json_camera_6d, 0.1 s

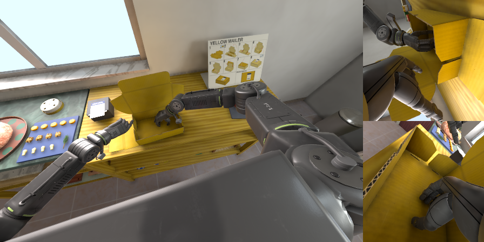R -107 21 716, -1 53 85, -100 4 -3, 36, tips 12 15 104, 18 63 105, 3 63 105, -10 64 102, -23 66 92. L -294 14 604, -25 -43 87, -96 26 -14, 57, tips 12 8 104, 13 -86 105, 5 -36 63, -8 -34 55, -18 -33 50. Base. Head -17 58. Camera 632, 0 -53 -85
{"right": {"position": [-0.107, 0.021, 0.716], "rotation": [0.056, 0.844, -0.533, -0.998, 0.045, -0.035], "gripper": 0.036, "thumb": [0.012, 0.015, 0.104], "index": [0.018, 0.063, 0.105], "middle": [0.003, 0.063, 0.105], "ring": [-0.010, 0.064, 0.102], "little": [-0.023, 0.066, 0.092]}, "left": {"position": [-0.294, 0.014, 0.604], "rotation": [0.165, 0.865, 0.475, -0.955, 0.259, -0.141], "gripper": 0.057, "thumb": [0.012, 0.008, 0.104], "index": [0.013, -0.086, 0.105], "middle": [0.005, -0.036, 0.063], "ring": [-0.008, -0.034, 0.055], "little": [-0.018, -0.033, 0.050]}, "base": [0.000, 0.000, 0.000], "head": [-0.296, 1.013]}

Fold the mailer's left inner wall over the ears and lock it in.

{"right": {"position": [-0.103, 0.029, 0.728], "rotation": [0.053, 0.843, -0.535, -0.998, 0.054, -0.014], "gripper": 0.037, "thumb": [0.018, 0.017, 0.105], "index": [0.017, 0.065, 0.106], "middle": [0.003, 0.067, 0.107], "ring": [-0.010, 0.064, 0.102], "little": [-0.023, 0.066, 0.092]}, "left": {"position": [-0.304, 0.020, 0.611], "rotation": [0.243, 0.890, 0.385, -0.945, 0.307, -0.113], "gripper": 0.042, "thumb": [0.012, -0.004, 0.096], "index": [0.012, -0.075, 0.097], "middle": [0.005, -0.036, 0.063], "ring": [-0.008, -0.034, 0.055], "little": [-0.017, -0.033, 0.050]}, "base": [0.000, 0.000, 0.000], "head": [-0.298, 1.011]}
